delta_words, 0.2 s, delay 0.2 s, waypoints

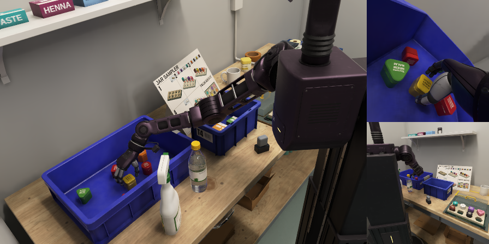R -283 798 807, -9 99 -8, -74 -13 -66, 57, tips 13 5 105, 20 74 105, 5 74 106, -8 34 55, -18 33 50. Base. Camera 846, -5 57 82, 100 9 0

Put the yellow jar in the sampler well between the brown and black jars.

R left 1 down 5 tipaway 0t500500500i500501500r500500499l500501498 B500500500
